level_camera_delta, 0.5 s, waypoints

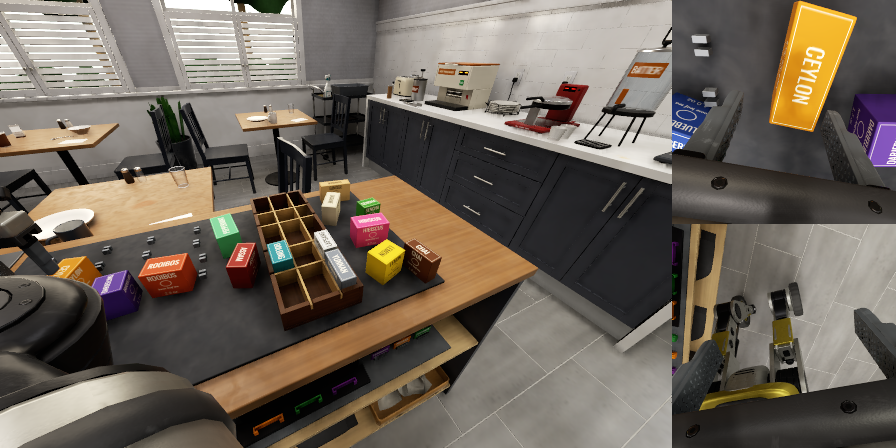R 291 204 14, 0 100 0, 81 0 -58, 110. L -610 351 332, 0 100 0, 98 0 22, 65. Base. Head 35 35. Camera 470, 0 58 81, 100 0 0

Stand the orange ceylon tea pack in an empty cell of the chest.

R501500500500500500500 L500500501500498501500 B500500499
